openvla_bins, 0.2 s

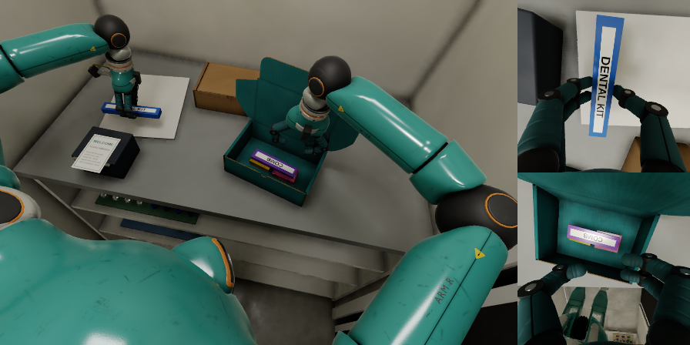R 89 -66 670, -13 40 91, 97 25 3, 44, tips 0 -31 130, 12 30 131, -12 30 131. L -381 -194 804, -20 54 82, 2 -83 56, 25, tips 0 19 145, 12 -22 147, -12 -24 146. Base. Camera 667, 7 -55 -83

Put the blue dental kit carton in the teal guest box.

128 128 128 128 128 128 89 128 128 128 128 128 128 128 128 128 152 123 106 128 133 135 21 128 128 128 128 128 128 128 128 128 128 128 128
